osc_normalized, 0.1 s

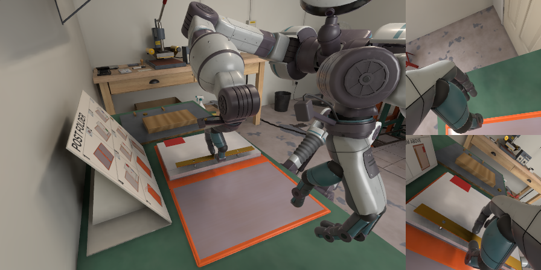R 672 -20 40, -1 1 -100, -26 -97 -1, 7, tips 25 38 134, 28 75 136, 9 55 79. L 705 335 109, 10 -43 -90, 7 -90 44, 41, tips 22 -28 153, 30 -88 154, 6 -89 154. Base. Camera 1020 470 434, -46 -76 -46, -84 54 -5

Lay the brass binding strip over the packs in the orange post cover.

[0.000, 0.000, 0.000, 0.000, 0.000, 0.000, 1.00, 0.000, 0.000, 0.000, 0.000, 0.000, 0.000, 0.000, 0.000, 0.000, 0.000, 0.000, 0.000, 0.000, 0.000, 0.000, 0.32, 0.000, 0.000, 0.000, 0.000, 0.000, 0.000, 0.000, 0.000, 0.000, 0.000, 0.000, 0.000]
